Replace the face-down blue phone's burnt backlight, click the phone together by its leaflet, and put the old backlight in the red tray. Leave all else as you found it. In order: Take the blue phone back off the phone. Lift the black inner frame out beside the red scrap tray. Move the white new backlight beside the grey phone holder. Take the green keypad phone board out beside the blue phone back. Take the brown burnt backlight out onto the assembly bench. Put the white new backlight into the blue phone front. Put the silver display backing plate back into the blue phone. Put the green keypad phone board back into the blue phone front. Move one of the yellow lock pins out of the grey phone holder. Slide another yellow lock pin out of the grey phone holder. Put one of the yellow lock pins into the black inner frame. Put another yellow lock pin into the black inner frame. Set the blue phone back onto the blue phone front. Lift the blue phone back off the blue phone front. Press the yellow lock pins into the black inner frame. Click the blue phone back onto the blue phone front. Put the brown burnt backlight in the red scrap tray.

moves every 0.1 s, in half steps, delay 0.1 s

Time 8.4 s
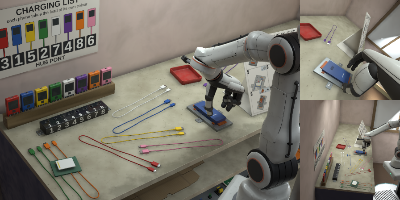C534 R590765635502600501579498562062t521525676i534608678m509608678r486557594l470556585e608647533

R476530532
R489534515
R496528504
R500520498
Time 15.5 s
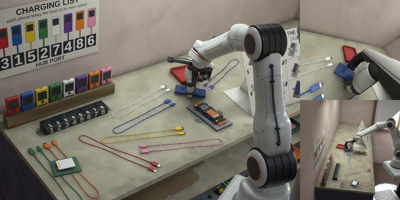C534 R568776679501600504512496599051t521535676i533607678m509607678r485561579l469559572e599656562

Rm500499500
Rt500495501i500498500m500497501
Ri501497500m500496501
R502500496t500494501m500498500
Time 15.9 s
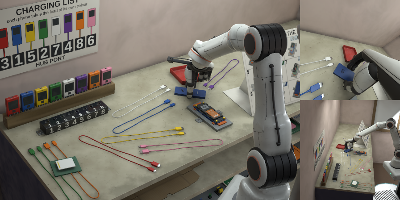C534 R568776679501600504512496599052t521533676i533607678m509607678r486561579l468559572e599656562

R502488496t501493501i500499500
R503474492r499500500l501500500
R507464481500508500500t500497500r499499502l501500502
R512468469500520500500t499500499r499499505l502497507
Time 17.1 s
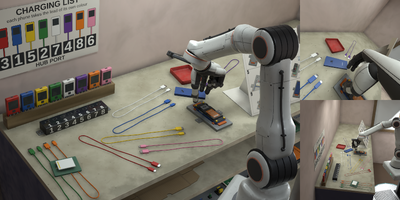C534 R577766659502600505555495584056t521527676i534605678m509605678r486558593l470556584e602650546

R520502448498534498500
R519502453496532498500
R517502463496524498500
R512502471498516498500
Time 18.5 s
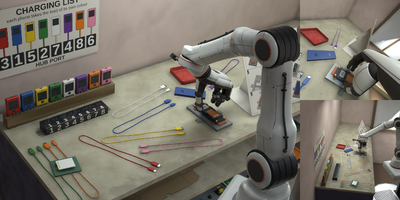C534 R583767644504600503579495562056t521527676i534605678m509605678r486557594l469556585e602649543

R502526498
R502520498
hold
Rm500501500
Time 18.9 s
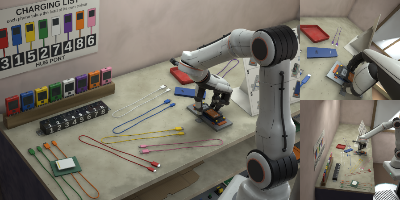C534 R583773644504600502579496562056t521527676i534605678m509605678r486557594l469556585e601650545

R500498498
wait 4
R502498498
hold
hold
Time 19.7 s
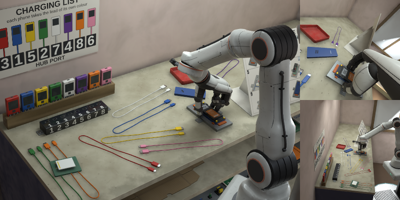C534 R583772644504600503579495562057t521527676i534605678m509606678r486557594l469556585e601650545

hold
Rt500505500i500495500m500495500
hold
Ri500495500m500495500
Rt500503500i499500500m500501500
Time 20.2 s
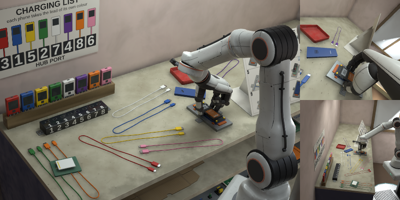C534 R583772644504600503579495562049t521531676i534601678m509602678r486557594l470556585e601650545

Rt500503500m500501500
Rt500504500
Rt500504500
Rt500505499i500496499m500496499r500500499l501500499
Rt502520495i499488498m500489497r500500496l501500497
Rt503533490i499481496m499483495r500500496l501500496
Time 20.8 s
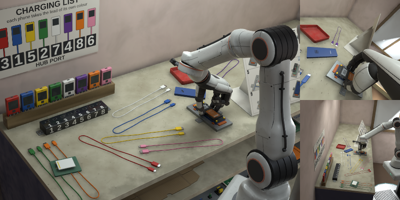C534 R583772644504600503579496562046t521535677i533602678m509602678r486557594l470556585e601650545

Rt503536488i498481495m499483494r500500496l501501496
Ri498480495m499482494r500500496l501501496
Rr500500496l501501497
Rr500501496l500501497
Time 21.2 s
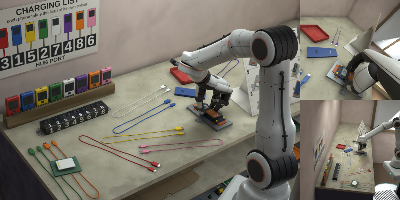C534 R583772644504600503579496562042t521537676i533600678m509600677r486557589l470557580e601650545

Rr500501496l500501497
hold
Rt504537488r500501496l500501497
hold
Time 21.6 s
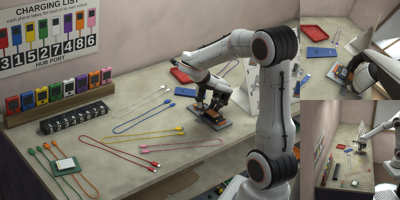C534 R583772644503600503579496562042t521537676i534600678m509600677r486558584l470558576e601650545

hold
R500496500r499502498l500501498
R500494500
R500492500
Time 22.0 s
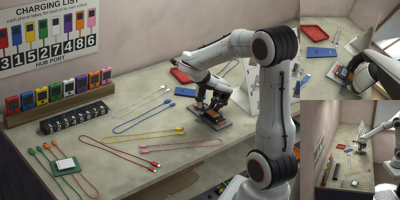C534 R583772644503600503579496562042t521537676i534600678m509600678r486559581l469559573e601650545

R500490500502500498500
R500488500
R500486500502500500500
R502484500504500502500
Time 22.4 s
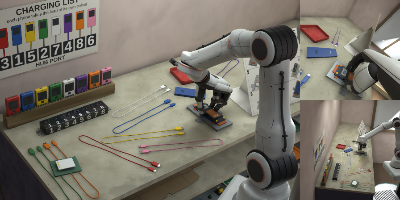C534 R583772644504600503579495562042t521537676i534600678m509600678r486560580l469560572e601650545

R502484498
R502482498504500502500
R500484498504500502500
Rt503528490i499487497m500489497r500501500
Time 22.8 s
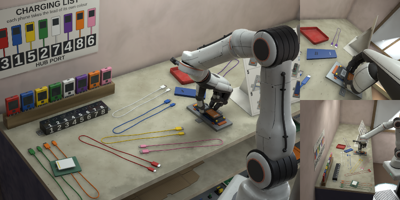C534 R583770644503600506579494561023t522547674i533590676m508591675r485560580l469560572e602649543

Ri500497499m500497500
Ri500499500
hold
hold
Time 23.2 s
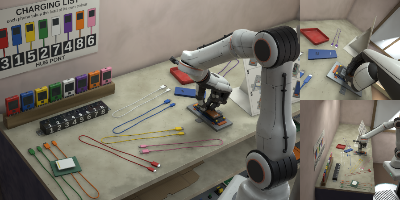C534 R582770643502600506579495561006t522552674i532578673m508581672r486561580l469560572e602649542

R502500500500500500500
hold
hold
hold
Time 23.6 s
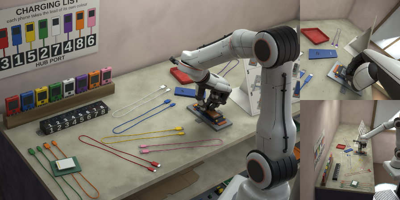C534 R581770643502600506579495561004t522554673i532579673m508581672r486561580l469560572e602649543

Rl499500500
Rr501500499
hold
R508496503t502519492
R510490505498500498500t501509497i500506502m500506502r500499502l501498503
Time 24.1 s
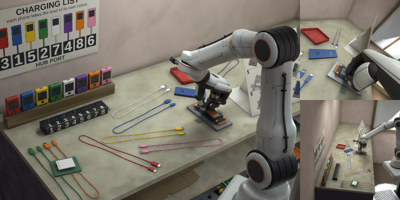C534 R581770643502600506579495561004t522554673i532579673m508581672r487561579l468560572e602649543

R515486509496498498500t500489502i501518504m501517505r500497508l502496508
R510490503496498498500t499466507i501520504m501523505r500495510l501497509
R506492502496500498500t499468505i502519502m501518503r500498511
R502496500498500498500t499482502i501510501r499500506l500500502
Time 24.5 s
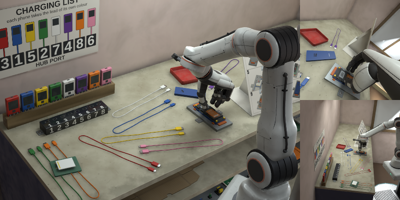C534 R584767645503600503578496562040t522539675i533598678m509601677r487556588l469556580e603649542

Rr499500503l501500502
Rr499500502l501500503
hold
hold
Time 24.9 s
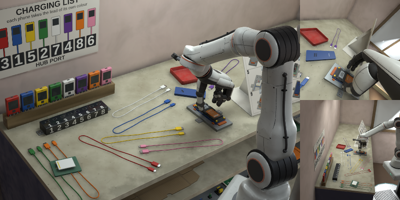C534 R584767645503600503578496562058t521527677i534605678m509606677r486557594l470556584e603649543

hold
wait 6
R498512498
R498524496
R498526496
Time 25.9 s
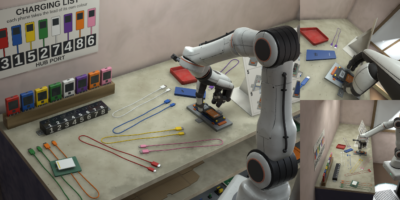C534 R584769644503600503578496562058t521527677i534605678m509606678r486557594l470556584e602649543

R498516498
R498508498
R500502498
hold
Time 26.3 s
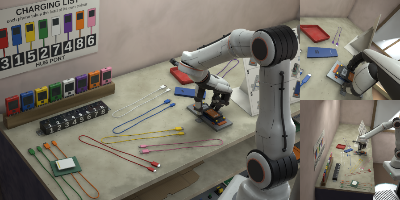C534 R583772644504600503578496562058t521527677i534605678m509606678r486557594l470556584e601650545

hold
Rt500503500i500497500m500498500
Rt500505500i500495500m500496500
Rt500505500i500495500m500496500
Rt500504500i500495500m500496500
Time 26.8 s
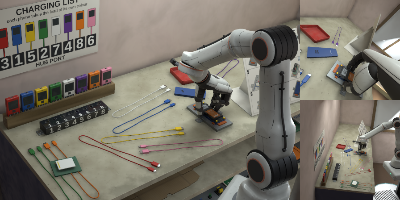C534 R583772644503600503578496562051t521531677i534602678m509603677r486557594l470556584e601650545

Rt500504500i500501500m500496500
Rt500504500i500501500m500501500
Rt500499500
Rt501512497i499491498m499494498r500501498l501500499
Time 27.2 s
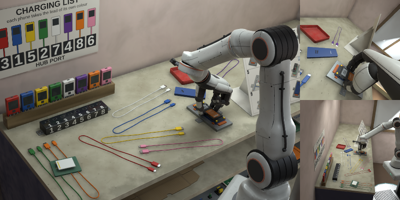C534 R583772644503600503578496562047t522534677i534602678m509602678r486557594l470556584e601650545

Rt502526493i498484496m499486496r500500496l501500496
Rt503537488i498479495m499481494r500500496
Rr500500496l501501496
Rr500500496l501501496
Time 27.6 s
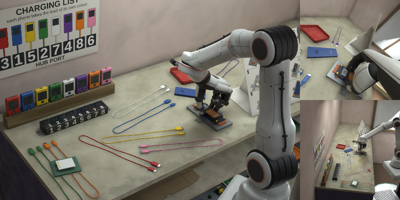C534 R583773644503600503578496562042t522536676i534600678m509600677r486557590l470556581e601650545

Rr500501496
Rr500501496l500501497
Rr500501496l500501497
hold
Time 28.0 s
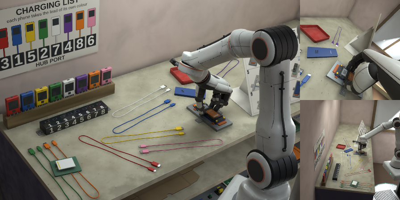C534 R583772644503600503578496562042t522536676i534600678m509600677r486558585l470558576e601650545

Rr500501496l500501497
hold
hold
R500496500r499502499l500501499
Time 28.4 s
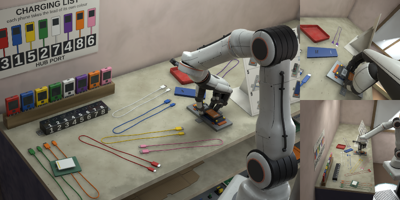C534 R583772644503600503578496562042t522536676i534600678m509600677r486559581l469559573e601650545

R500494500
R500492498502500498500
R500490498r500502499
R500488500
R500486500502500500500
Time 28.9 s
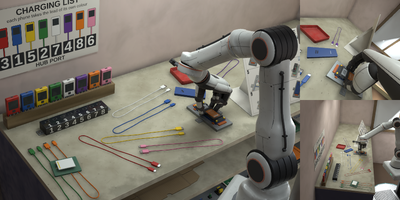C534 R583772644504600503578495562042t522536676i534600678m509600677r486561580l469560572e601650545

R502486498504500500500
R502484498504500502500
R502482498504500502500
R502482498504500502500
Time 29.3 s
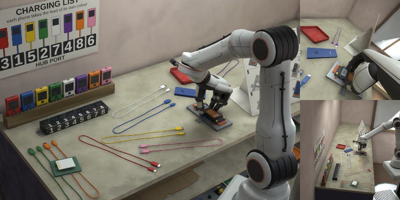C534 R583772644504600505578494562042t522536676i534599678m509599677r486561579l469560572e601649544

hold
R504500498500500500500t503527491i499490498m500490498
hold
Rt503523491m500498500
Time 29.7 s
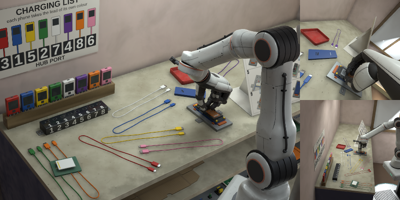C534 R582769644503600506578494562008t522551673i531579673m508581672r486562579l469560572e602649542

hold
hold
R502500500500500500500
hold
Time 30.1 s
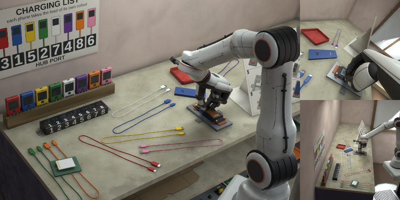C534 R582769644502600506578494562000t523558671i531577673m508580672r486562579l469560572e602649542

Rt502515495i499491498m500493499
Rt501513496
Ri499489497m500493499l499500500
Rt501513494i499488496m500493498r501500499l499500499
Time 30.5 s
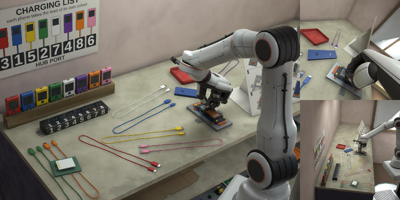C534 R583769644502600506578494562000t523567669i532580675m508577672r486562579l469560572e602649542

Rt501507497i499491498m500496500r501501497l499501497
R500498500t498477507i501510503m500512505r501495514l501496512
R502490500496500498500t497471507i502516503m500518505
R504484502492500499500t498470505i501520502m500521503l501497511
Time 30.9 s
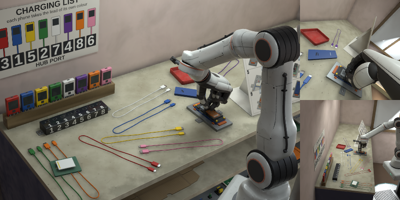C534 R582769644503600506578494562005t522556673i533583677m508582676r487558586l469556578e602649542

R504486502t499479501i500518500m500518501
Rt500486500i499512500m500513500r499500502
Rt500492500
Ri500502500l501500501
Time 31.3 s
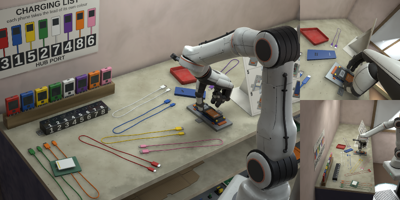C534 R583767644503600503578496562056t521528676i534605678m508605678r486557594l469555584e602649542

hold
Rt501501501
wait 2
Ri500499500
hold
